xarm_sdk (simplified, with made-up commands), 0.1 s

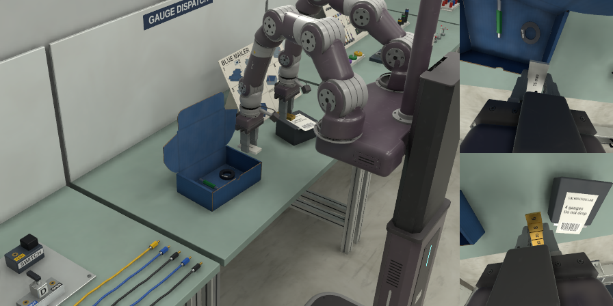R 447 -175 148, 0 0 -100, 0 -100 0, 28. L 429 78 138, 0 0 -100, 1 -100 0, 34. Base. Camera -552 1489 1174, 51 -68 -53, -79 -61 2
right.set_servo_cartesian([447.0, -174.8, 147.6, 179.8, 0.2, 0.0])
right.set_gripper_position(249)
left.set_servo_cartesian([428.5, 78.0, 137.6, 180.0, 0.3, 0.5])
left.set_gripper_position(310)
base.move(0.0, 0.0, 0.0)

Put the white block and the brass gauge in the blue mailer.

right.set_servo_cartesian([447.1, -176.2, 147.9, 179.9, 0.3, 0.0])
right.set_gripper_position(4)
left.set_servo_cartesian([428.8, 76.8, 138.1, 180.0, 0.3, 0.5])
left.set_gripper_position(219)
base.move(2.5, 56.3, -1.2)
